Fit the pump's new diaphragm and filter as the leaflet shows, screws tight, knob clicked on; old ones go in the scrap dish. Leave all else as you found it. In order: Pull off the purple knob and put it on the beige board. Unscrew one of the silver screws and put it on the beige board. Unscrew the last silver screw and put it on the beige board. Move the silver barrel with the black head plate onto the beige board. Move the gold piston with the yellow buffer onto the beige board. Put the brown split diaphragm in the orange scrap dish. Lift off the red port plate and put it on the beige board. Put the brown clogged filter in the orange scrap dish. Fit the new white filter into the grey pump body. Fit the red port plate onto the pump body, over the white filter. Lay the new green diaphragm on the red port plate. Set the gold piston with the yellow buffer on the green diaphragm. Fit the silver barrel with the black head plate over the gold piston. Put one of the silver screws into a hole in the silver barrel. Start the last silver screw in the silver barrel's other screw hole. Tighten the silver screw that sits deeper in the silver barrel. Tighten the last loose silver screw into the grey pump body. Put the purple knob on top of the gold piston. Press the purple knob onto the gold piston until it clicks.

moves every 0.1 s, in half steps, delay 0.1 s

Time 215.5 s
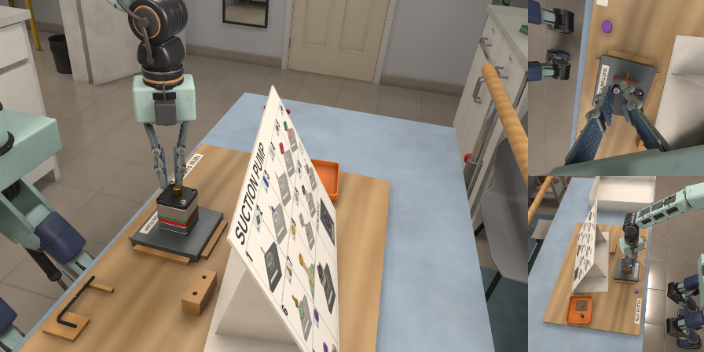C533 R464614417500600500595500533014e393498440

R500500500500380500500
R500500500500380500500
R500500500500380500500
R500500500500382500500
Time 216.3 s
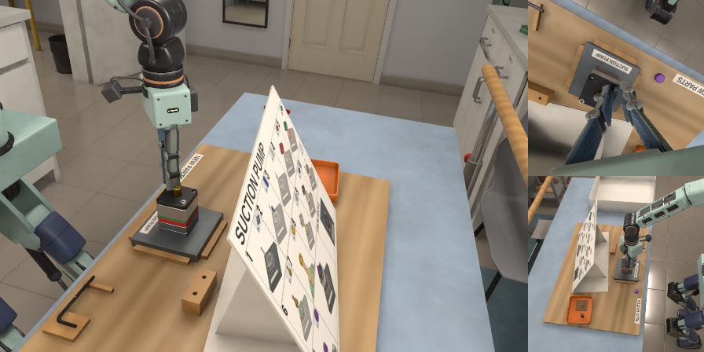C533 R464614417500600500447500584014e392498434

R500500500500382500500
R500500500500382500500
R500500500500382500500
R500500500498382499500
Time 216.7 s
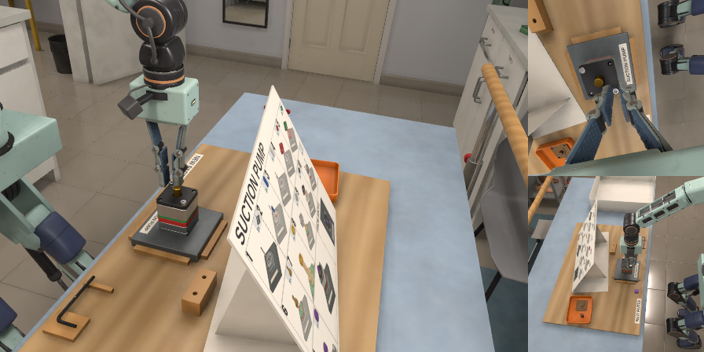C533 R464614417500600500401500511014e391498432

R500500500499380497500
R500500500501380498500
R500500500500388500500
R500500500500430500500
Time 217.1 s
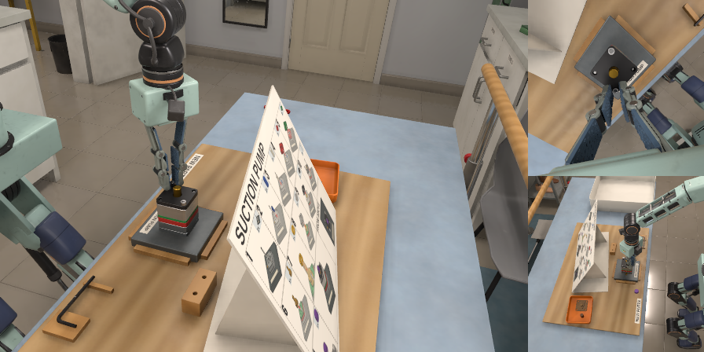C533 R464614417500600500429500429014e390498429

R500500500500476500500
hold
hold
R500500500500518500486
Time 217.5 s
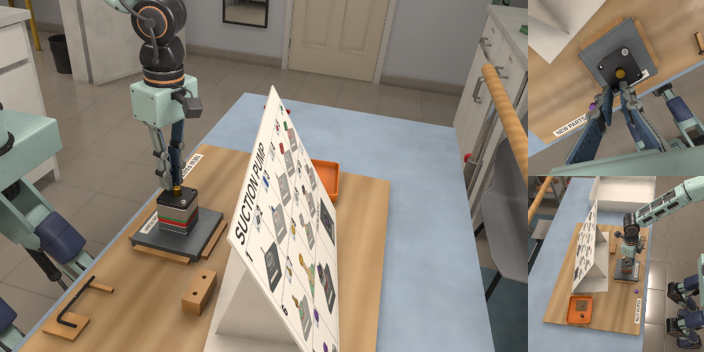C533 R464614417500600500445500416014e390498428

R500500500500540500500
R500500500500574500500
R500500500500604500500
R500500500500616500500
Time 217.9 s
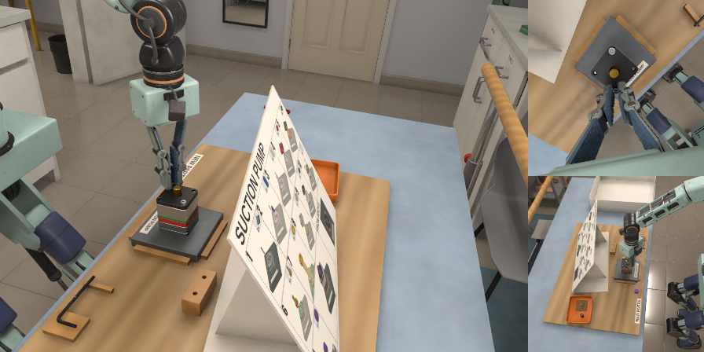C533 R464614417500600500416500445009e390498429

R500500500502620501500
R500498500501620503500
R500498500501620503500
R498498499500618500500
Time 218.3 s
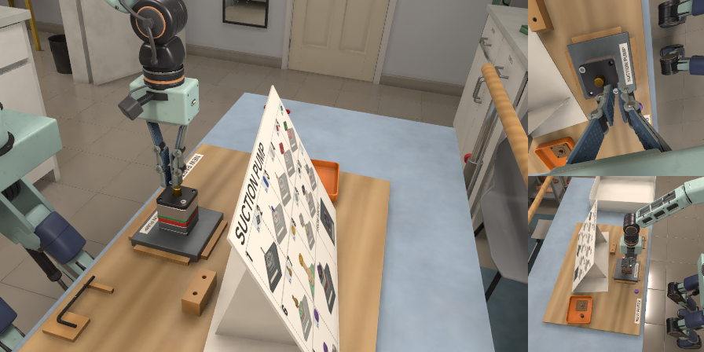C533 R464614417500600500405500532009e391498432

R498498499500618500500
R498498499502620501500
R498498499501620503500
R500498500501618503500
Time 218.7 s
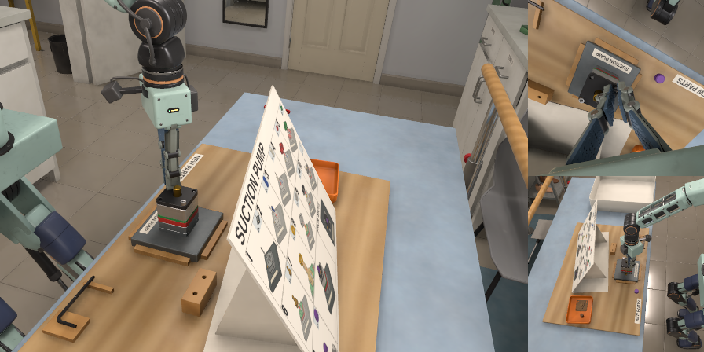C533 R464614417500600500466500594009e391498434

R498498499502618501500
R498498499502618501500
R500498500502620501500
R500498500501620503500
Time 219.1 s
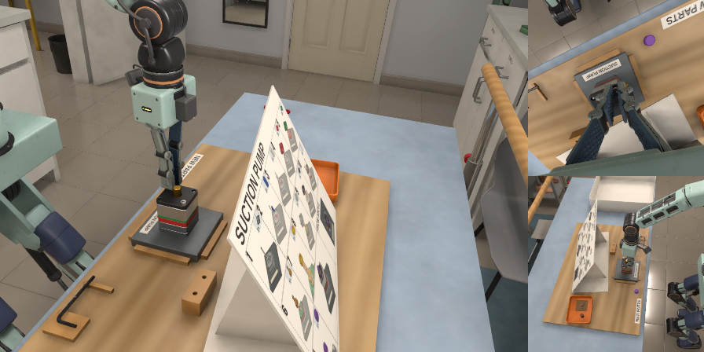C533 R464614417500600500552500585009e392498436

R500498500500618500500
R500498500500618500500
R500498500500620500500
R500498500502618501500e505502521
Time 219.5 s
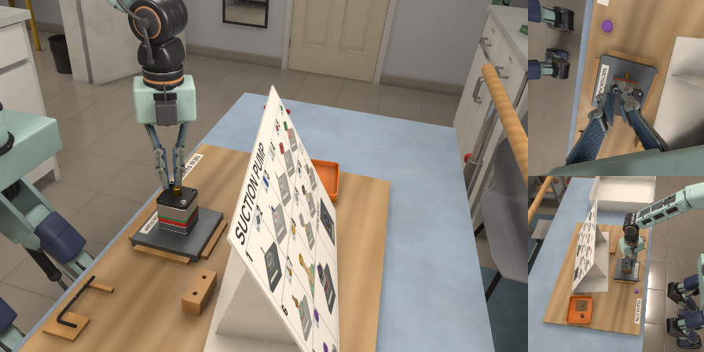C533 R464614417500600500600500501009e393498440

R500498500502618501500
R500498500499620502500
R500498500499620502500
R500498500500620500500
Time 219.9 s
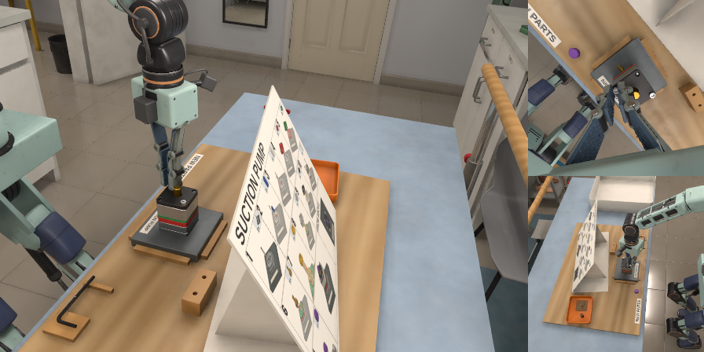C533 R464614417500600500572500430009e394498443

R500498500500610500500
R500498500500568500500
R500498500500524500500
hold
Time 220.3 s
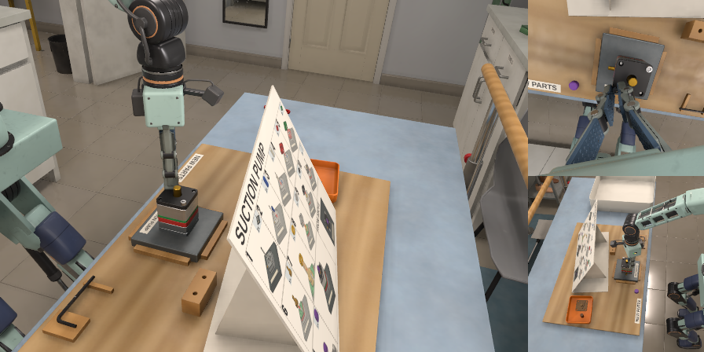C533 R464614417500600500516500401009e394498446

hold
R501498498500500500500
hold
R500498500500490500510
R500498500500474500505
R500500500500446500500
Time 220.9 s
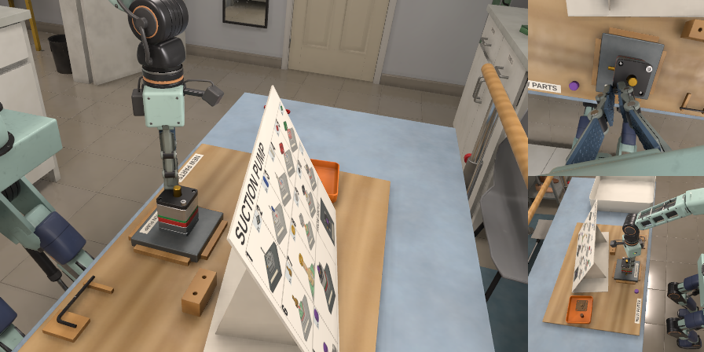C533 R464614417500600500518500402011e394498446

R500502500500410500500
R500500500500388500500
R500500500500382500500
R500500500500382500500
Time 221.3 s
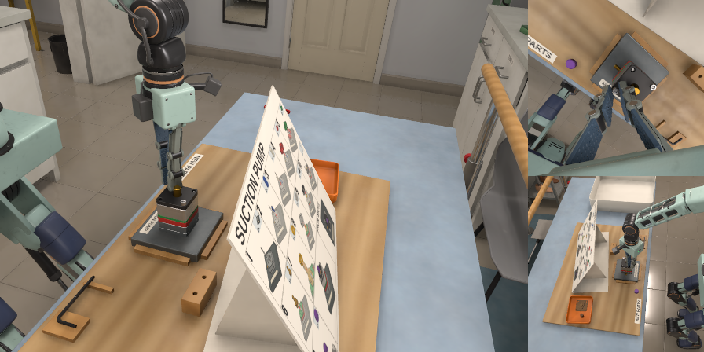C533 R464614417500600500571500429014e394498443

R500500500499380497500
R499500502501380498500
R497500501500382500500
R500500500498380499500
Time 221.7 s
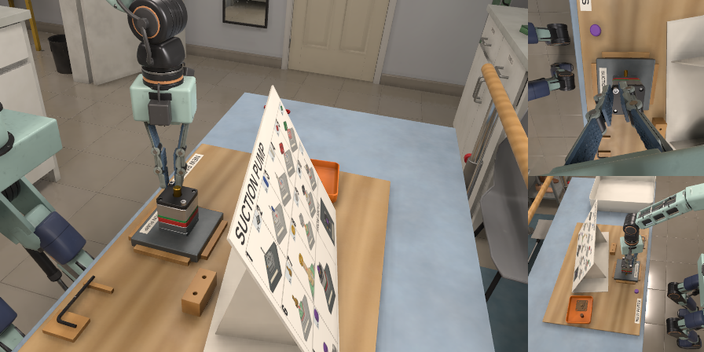C533 R464614417500600500599500511014e393498440

R500500500498382499500
R500500500500382500500
R500500500500382500500
R500500500500382500500
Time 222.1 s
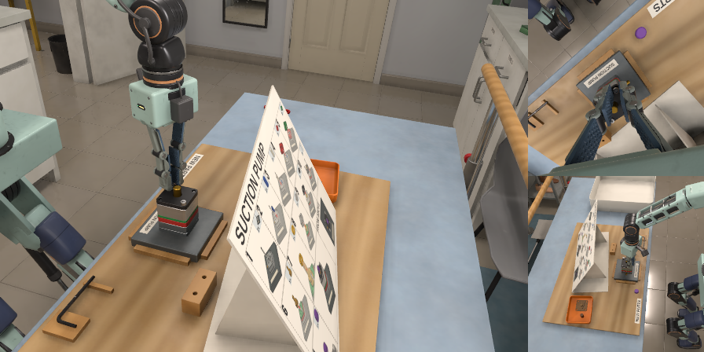C533 R464614417500600500553500585014e392498437

R500500500500380500500
R500500500500380500500
R500500500499380497500
R500500500499382497500
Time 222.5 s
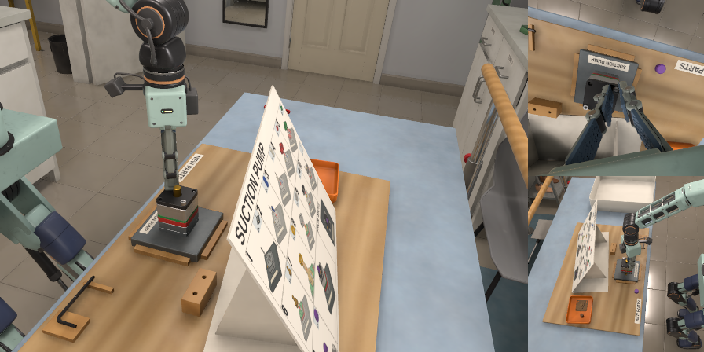C533 R464614417499600500466500594014e392498435

R500500500498380499500
R500500500500380500500
R500500500500380500500
R498500499498380499500
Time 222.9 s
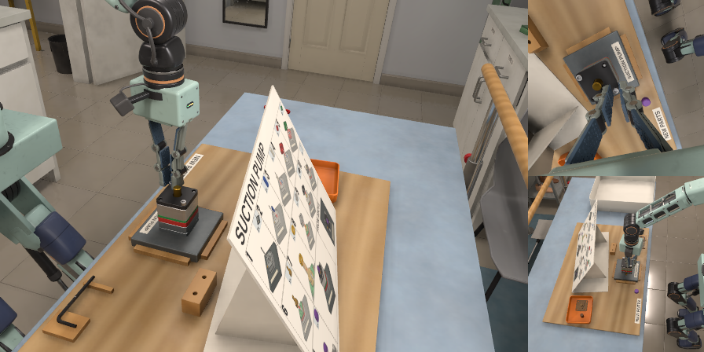C533 R464614417500600500406500533014e391498432

R500500500498380499500
R500500500500382500500
R500500500500382500500
R500500500501408498500
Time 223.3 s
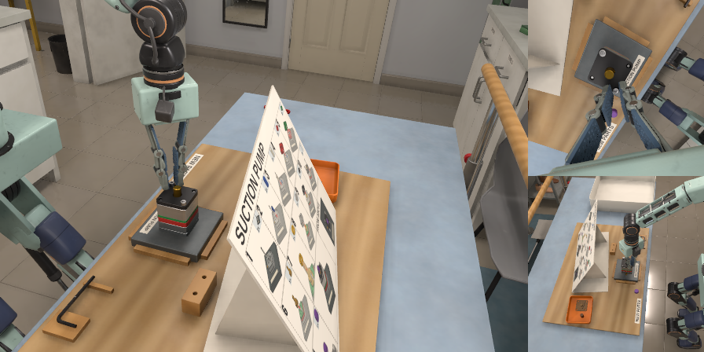C533 R464614417500600499416499446014e391498429

R500500500501454498500
hold
hold
R500500500500518500486
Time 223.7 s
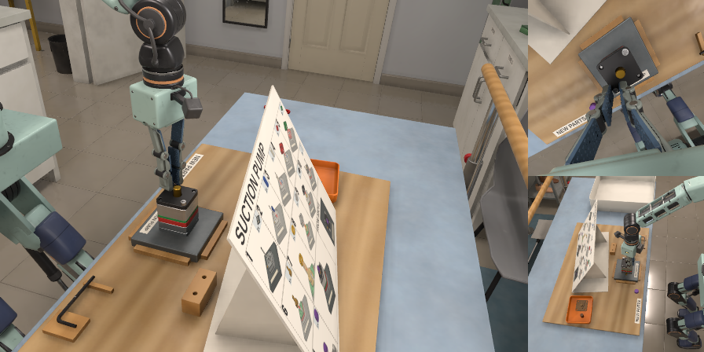C533 R464614417500600500445500416014e390498428

R500500500500540500500
R500500500499574502500
R500498500499604502500
R500498500500616500500
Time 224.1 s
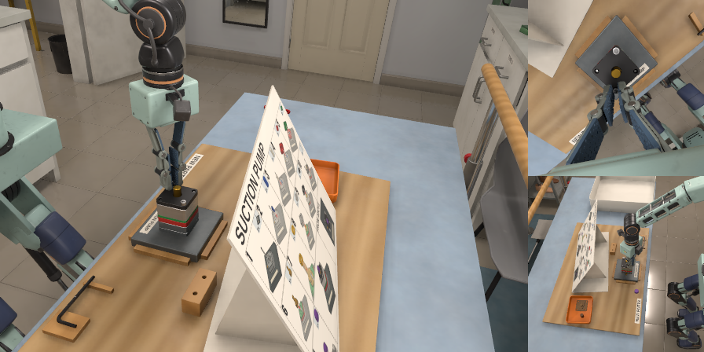C533 R464614417500600500422500437009e390498429

R500498500500620500500
R500498500502622501500
R500498500502618501500
R500498500502618501500
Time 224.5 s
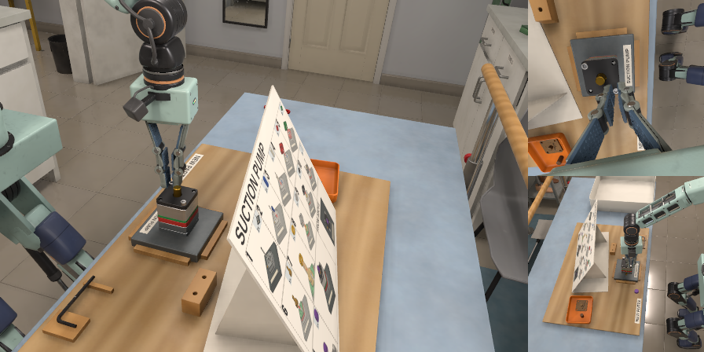C533 R464614417500600500402500521009e391498432

R498498499501620503500
R498498499501618503500
R498498499499620502500
R500498500500620500500
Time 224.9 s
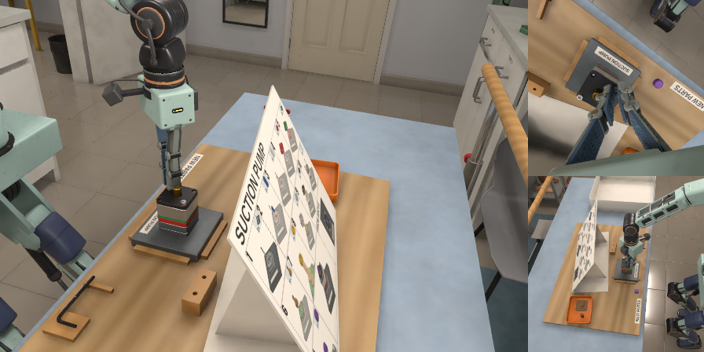C533 R464614417500600500455500589009e392498434

R500498500500620500500
R500498500502618501500
R500498500502618501500
R500498500502620501500
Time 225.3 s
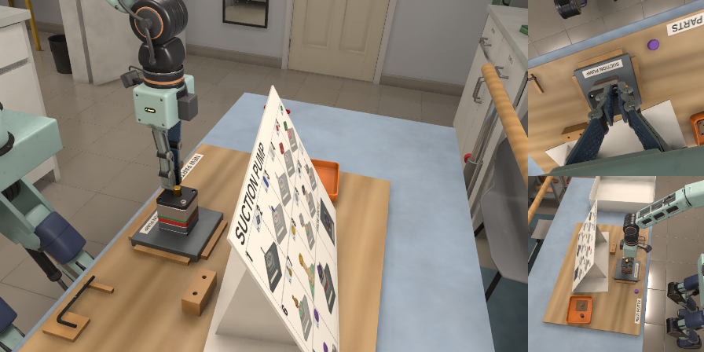C533 R464614417500600500541500591009e392498437

R500498500500620500500
R500498500502620501500
R500498500503620499500
R500498500501620498500
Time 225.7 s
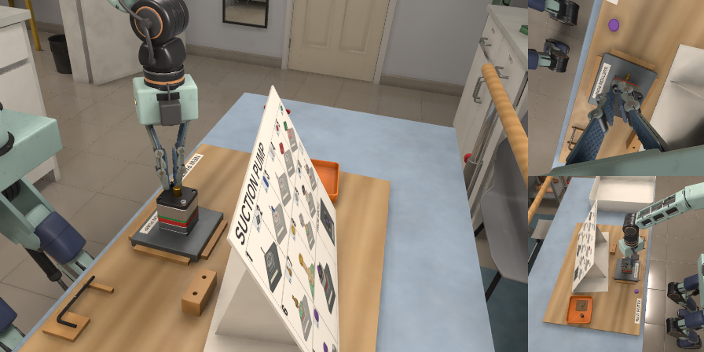C533 R464614417500600500597501524009e393498439

R500498500500620500500
R500498500502618501500
R500498500502620501500
R500498500502620501500e507502522
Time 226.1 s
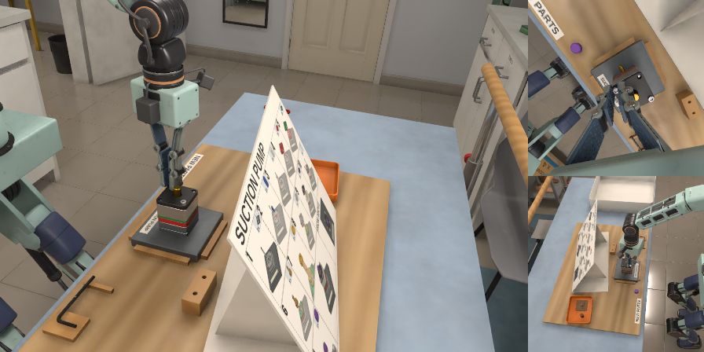C533 R464614417500600500579500439009e394498442

R500498500502612501500
R500498500500570500500
hold
hold
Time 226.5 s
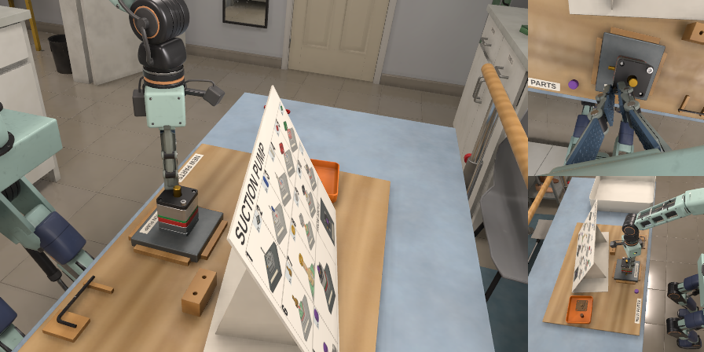C533 R464614417500600500516500401009e395499446

R500498500501500498500
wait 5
R500496500
hold
hold
R500496500500482500510
R500498500500460500505
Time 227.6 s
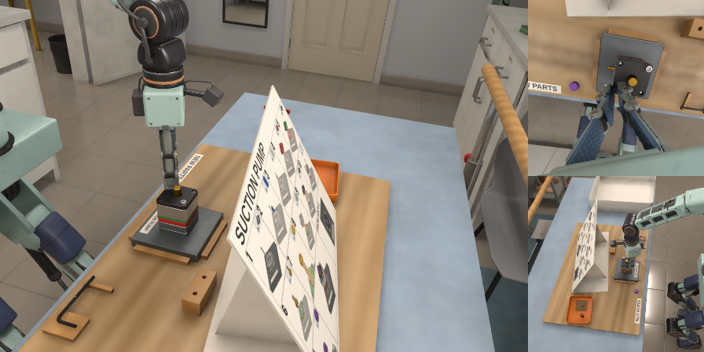C533 R464614417500600500515500401009e395498446

R500498500501426498500
R498500499501396498500
R500500500500384500500
R500500500500380500500
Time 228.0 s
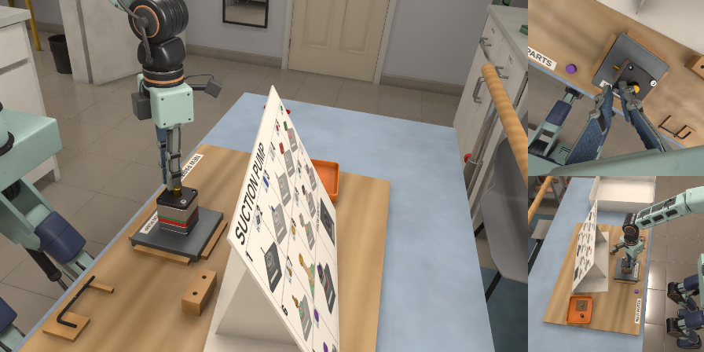C533 R464614417500600500562500422014e394498444

R500500500501382498500
R499500502501382498500
R499500502498380499500
R500500500498380499500
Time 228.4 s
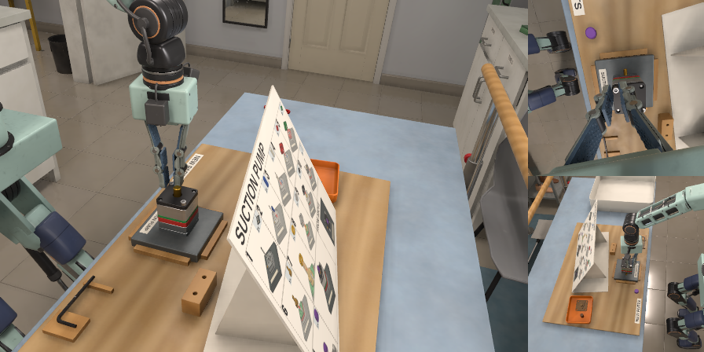C533 R464614417500600501600500500014e393498440

R500500500500382500500
R500500500500382500500
R500500500500380500500
R500500500500380500500
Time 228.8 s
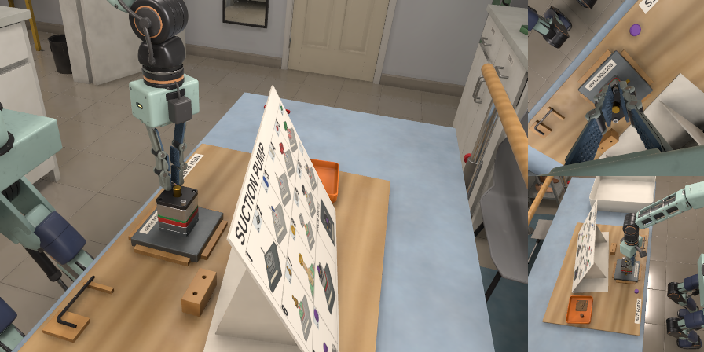C533 R464614417500600500562500578014e392498438

R500500500498380499500
R500500500499382497500
R498500499501380498500
R498500499500380500500
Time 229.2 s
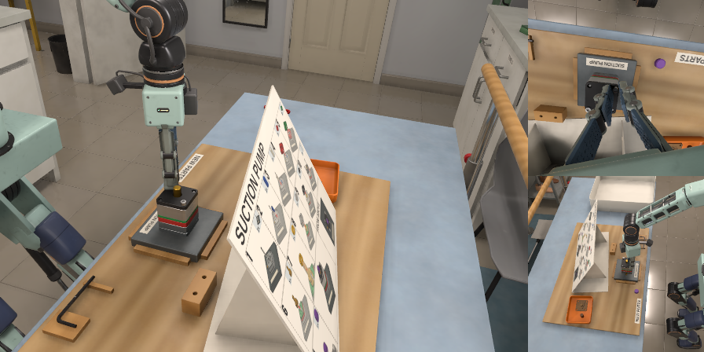C533 R464614417500600500478500597014e392498435

R500500500500380500500
R502500501498380499500
R500500500498380499500
R499500502500382500500
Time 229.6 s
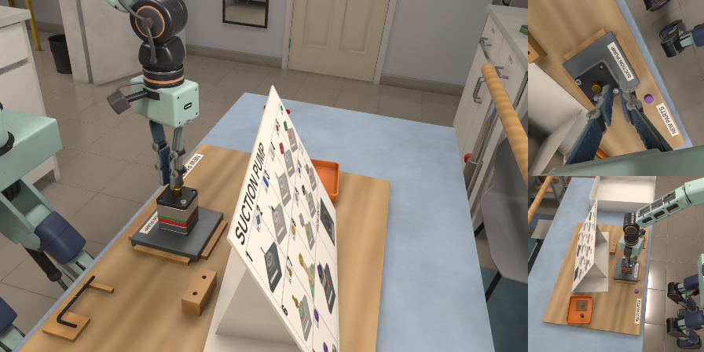C533 R464614417500600500410500543014e391498432

R500500500500380500500
R500500500499380497500
R500500500499380497500
R500500500500390500500
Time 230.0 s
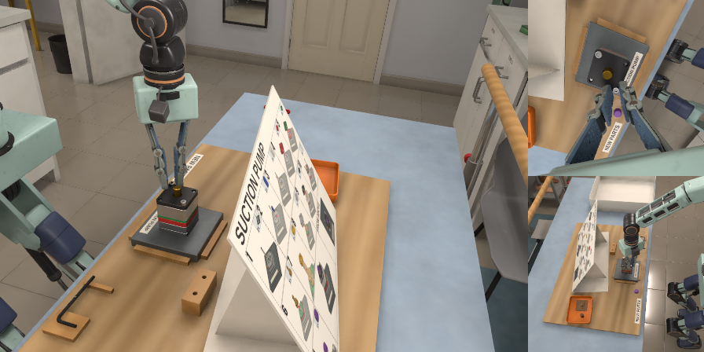C533 R464614417500600500410500456014e390498430

R500500500500432500500
R500500500500476500500
hold
hold
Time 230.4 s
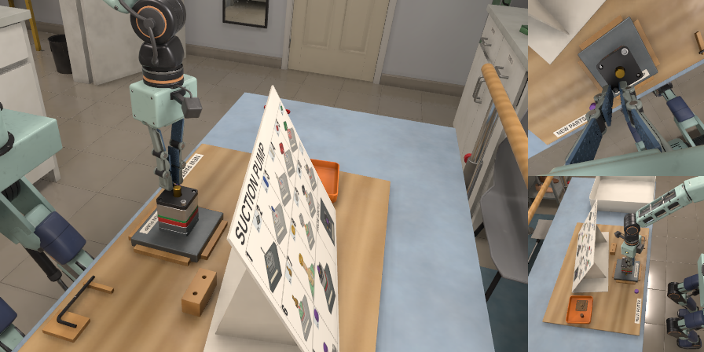C533 R464614417500600500445500416014e390498428

hold
hold
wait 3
R500502500500514500486
R500502500500534500500
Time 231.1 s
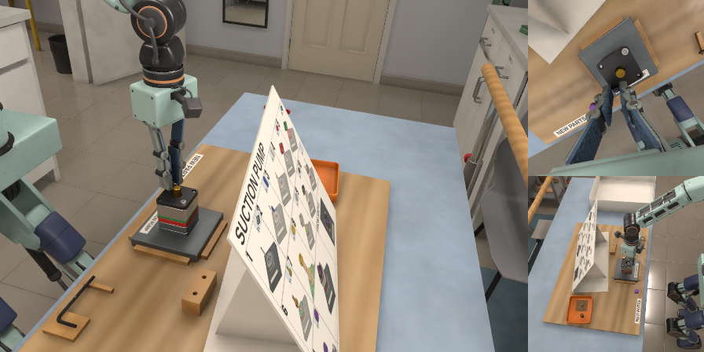C533 R464614417500600500445500417014e390498428

R500500500500566500500
R500500500500594500500
R500500500500606500500
R500498500502610501500
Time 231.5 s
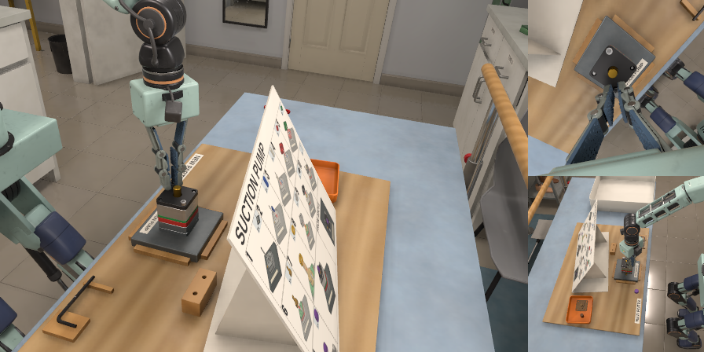C533 R464614417500600500413500450009e390498430

R498498499502610501500
R498498499501610503500
R498498499501610503500
R498498499499612502500
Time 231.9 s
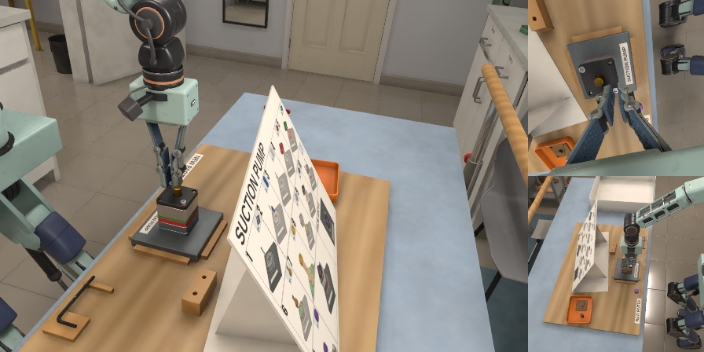C533 R464614417500600500405500531009e391498432

R498498499499610502500
R498498499502610501500
R498498499502612501500
R498498499502612501500
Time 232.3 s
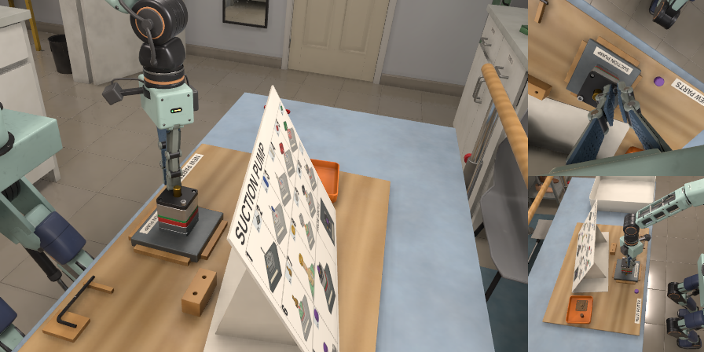C533 R464614417500600500459500591009e392498434

R497498501501612503500
R497500501501610503500
R497500501502610501500
R497500501502610501500
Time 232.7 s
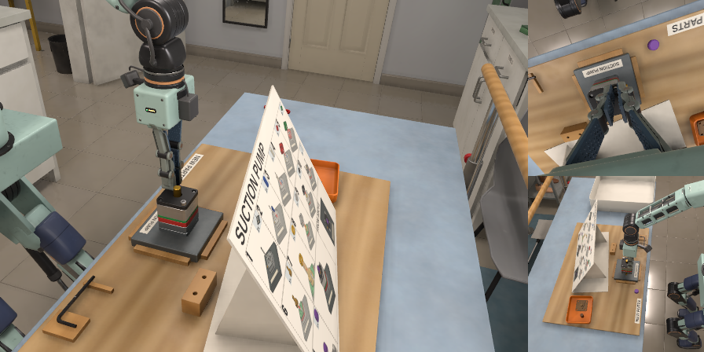C533 R464614417500600500540500591009e392498437

R497500501502610501500
R499500502502610501500
R499500502502612501500
R500500500499602502500
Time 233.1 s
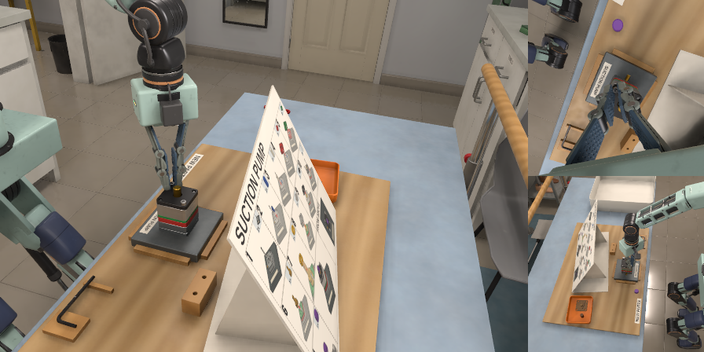C533 R464614417500600501595499532008e393498439

R500500500499564502500
R500500500500524500500
hold
hold
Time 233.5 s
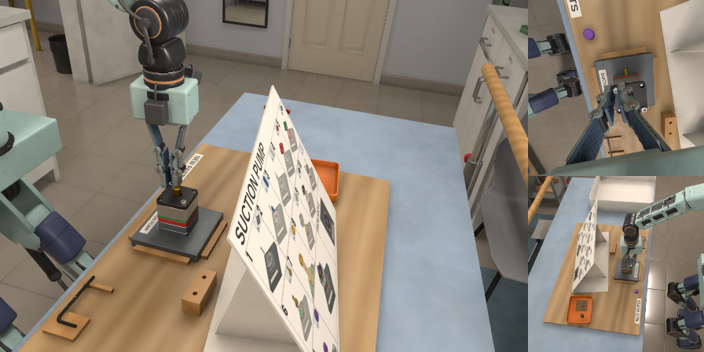C533 R464614417500600500599500483008e393498441

R500500500500546500500
R500500500500586500500
R500500500500564500500
hold
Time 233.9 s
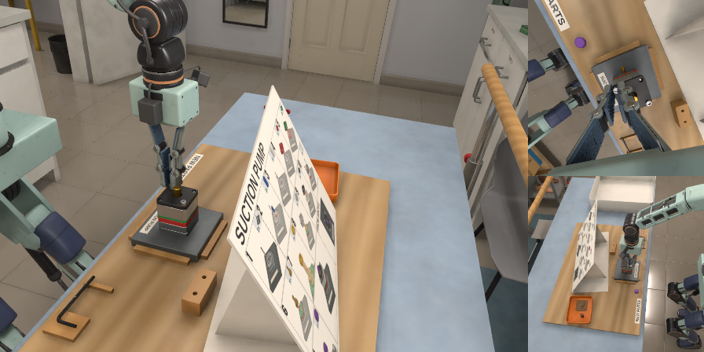C533 R464614417500600500586499448008e393498442

hold
hold
R500500500502548501500
R500500500502586501500e507502517
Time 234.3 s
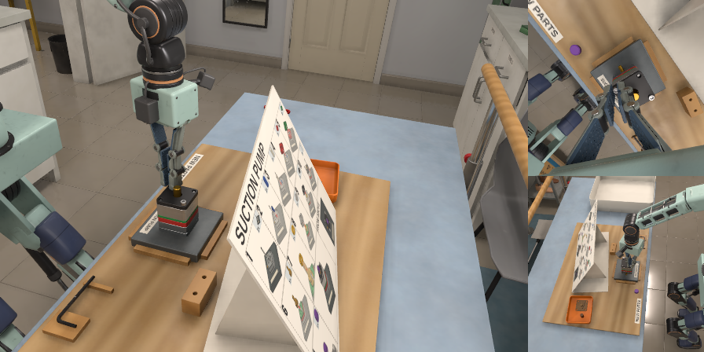C533 R464614417500600500581500442008e394498442

R500502500500564500500
R500502500
R500502500500504500500
hold
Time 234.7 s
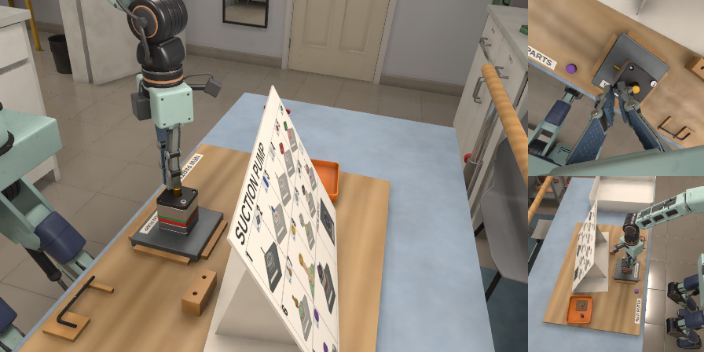C533 R464614417501600500554500416009e394498444

R500502500499500502510
R500502500499500502505
R500502500500500500500
hold
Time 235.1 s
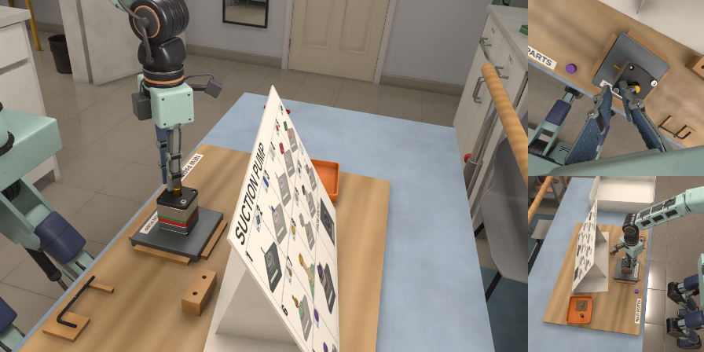C533 R464614417500600500554500416015e394498444

R500496500
R500478500
R499458502500494500500
R497460515500462500500
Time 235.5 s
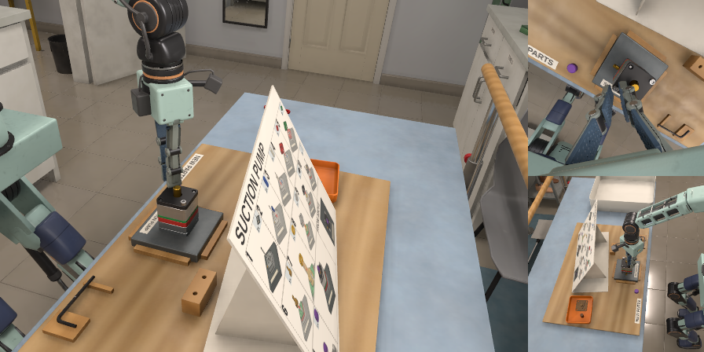C533 R464611417500600500554500416014e393498444

R497476529500428500500
R497490537500410500500
R497498539500404500500
R497506539500402500500
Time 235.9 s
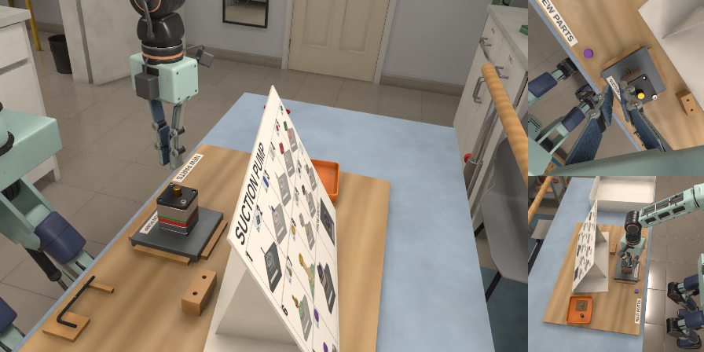C533 R463606423500600500590500456014e388496444

R495516538500402500500
R495532538500404500500
R495544538500404500500
R495550538500404500500
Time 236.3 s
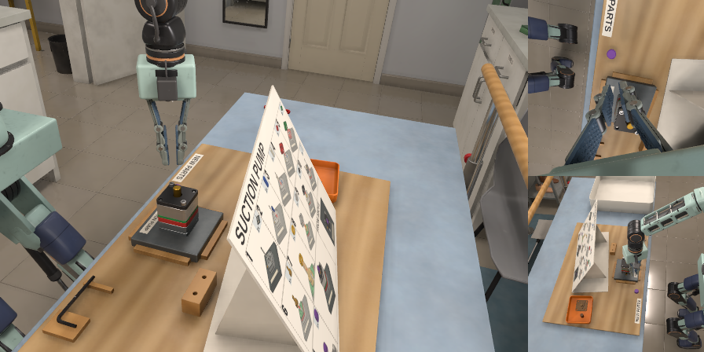C533 R462611432500600500596500527014e388496444

R495550538501402498500
R497548537501406498500
R498546535501412498500
R498536528500432500500
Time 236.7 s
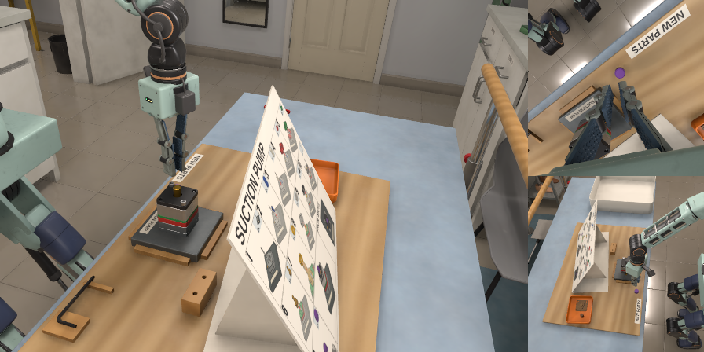C533 R462622440500600500555500584014e392497444

R497526518500454500500
R499512509501476498500
R499504502
R500500500500500500500
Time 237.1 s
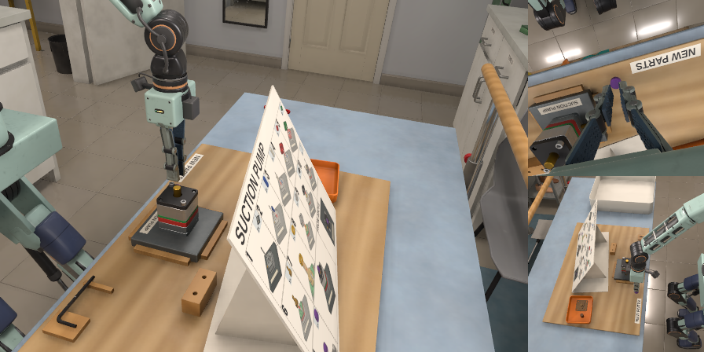C533 R461627443500600500527500596014e395499444

hold
R500502500500500500520
R500510500
R500518500
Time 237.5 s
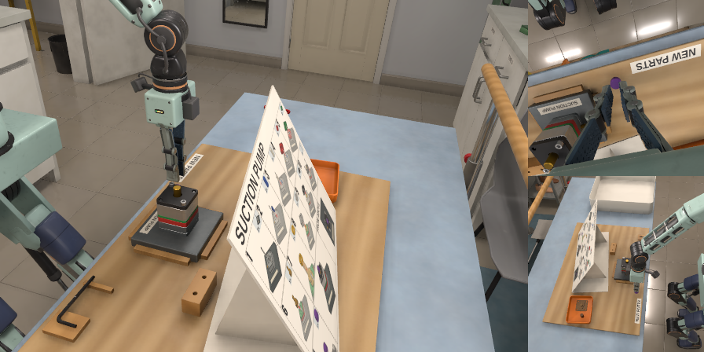C533 R461627443500600500527500596019e396499444

R500522500
R498524499
R498530499
R500530500
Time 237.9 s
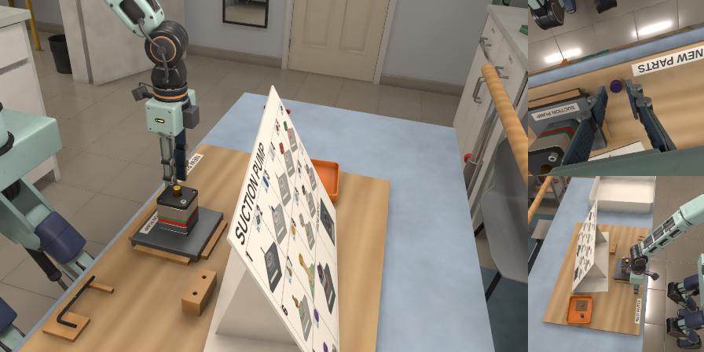C533 R461633443500600500527500596034e400501444

R500518500
R500506500
hold
hold
R500500500500502500476
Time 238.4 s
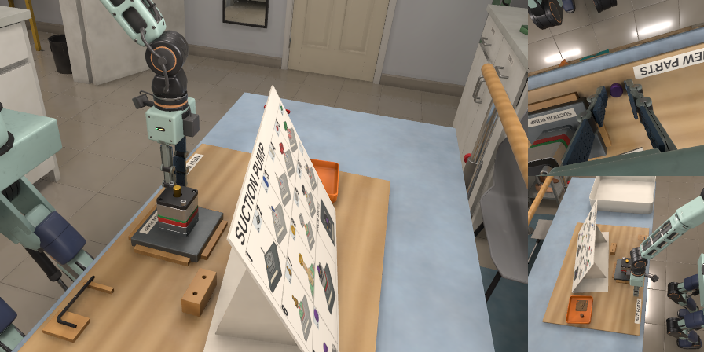C533 R461636443500600500527500596034e401501444

hold
R500500500500500500500
hold
hold
